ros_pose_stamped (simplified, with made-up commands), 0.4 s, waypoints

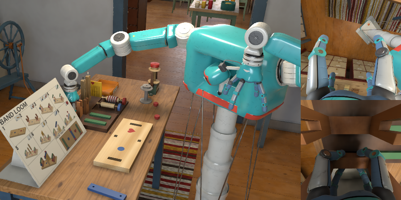R 492 -568 57, 0 0 -100, 22 98 0, 41, tips 0 -27 121, 28 0 121, 0 28 122, -28 0 121. L 349 270 434, 0 0 -100, 0 -100 0, 126, tips 0 73 123, 73 0 123, 0 -73 123, -73 0 123. Base. Camera 1257 756 915, -63 -63 -46, -73 68 6
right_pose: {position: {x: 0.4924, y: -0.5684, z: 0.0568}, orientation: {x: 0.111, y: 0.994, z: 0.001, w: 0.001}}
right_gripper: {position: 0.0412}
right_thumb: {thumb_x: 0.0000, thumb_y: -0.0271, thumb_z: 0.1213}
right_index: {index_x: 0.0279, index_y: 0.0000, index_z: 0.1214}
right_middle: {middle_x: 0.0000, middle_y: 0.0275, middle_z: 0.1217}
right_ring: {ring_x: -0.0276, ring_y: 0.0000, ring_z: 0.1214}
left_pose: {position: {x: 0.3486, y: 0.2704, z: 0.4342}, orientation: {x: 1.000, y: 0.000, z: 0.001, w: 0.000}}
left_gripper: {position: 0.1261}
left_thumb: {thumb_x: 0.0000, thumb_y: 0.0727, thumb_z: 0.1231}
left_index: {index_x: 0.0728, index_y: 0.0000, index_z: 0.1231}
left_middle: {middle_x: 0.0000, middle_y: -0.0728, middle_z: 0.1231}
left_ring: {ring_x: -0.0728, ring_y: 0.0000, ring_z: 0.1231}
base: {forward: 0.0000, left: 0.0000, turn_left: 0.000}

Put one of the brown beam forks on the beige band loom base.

right_pose: {position: {x: 0.4902, y: -0.5687, z: 0.2098}, orientation: {x: 0.111, y: 0.994, z: 0.001, w: 0.001}}
right_gripper: {position: 0.0262}
right_thumb: {thumb_x: 0.0000, thumb_y: 0.0031, thumb_z: 0.1034}
right_index: {index_x: -0.0137, index_y: 0.0000, index_z: 0.0927}
right_middle: {middle_x: 0.0000, middle_y: -0.0144, middle_z: 0.0916}
right_ring: {ring_x: 0.0141, ring_y: 0.0000, ring_z: 0.0926}
left_pose: {position: {x: 0.3483, y: 0.2706, z: 0.4343}, orientation: {x: 1.000, y: 0.000, z: 0.001, w: 0.001}}
